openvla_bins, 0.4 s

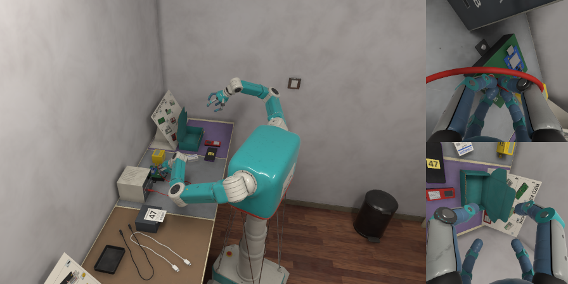R -3 -235 1910, -65 46 60, -46 -87 17, 69, tips 0 -42 123, 41 0 123, 0 41 123, -41 0 123. L -316 184 1879, -59 42 69, -81 -38 -46, 3, tips 0 11 123, 9 0 122, 0 -6 121, -16 0 124. Base. Camera 1319, 2 -81 -59

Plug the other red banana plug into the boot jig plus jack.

128 128 128 128 128 128 141 128 128 128 128 128 128 128 128 128 128 128 128 128 132 130 128 128 128 0 128 128 128 128 128 128 128 128 128 128 128 128 128 128 128
